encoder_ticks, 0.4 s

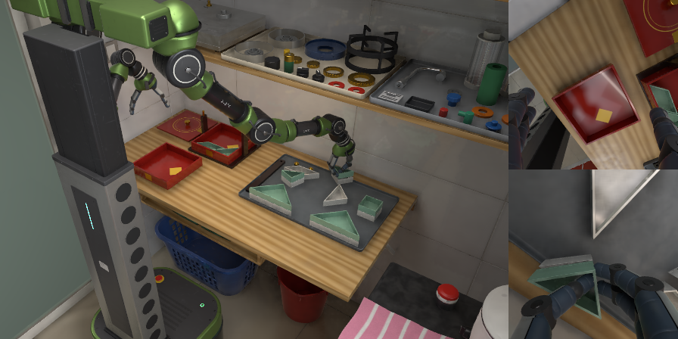R joints 25 36 44 -12 -48 -159, 644 -499 57, -8 7 -99, -75 65 11, 0, tips 0 -6 144, 12 8 146, -12 9 146. L joints 19 -15 143 32 -100 139, 362 255 252, 0 0 -100, 81 -58 0, 126, tips 0 75 145, 12 -74 147, -12 -74 147. Torso joints 723. Base. Camera -796 -1097 1183, 66 47 -59, 57 -82 -1
2334,2457,2552,1914,1504,242,0,0,-6,144,12,8,146,-12,9,146,2263,1882,3675,2415,905,3634,126,0,75,145,12,-74,147,-12,-74,147,723,0,0,2048

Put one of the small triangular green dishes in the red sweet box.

2334,2432,2671,1928,1411,220,0,0,16,131,12,-11,137,-12,-10,137,2263,1882,3675,2414,905,3634,126,0,75,145,12,-74,147,-12,-74,147,723,0,0,2048
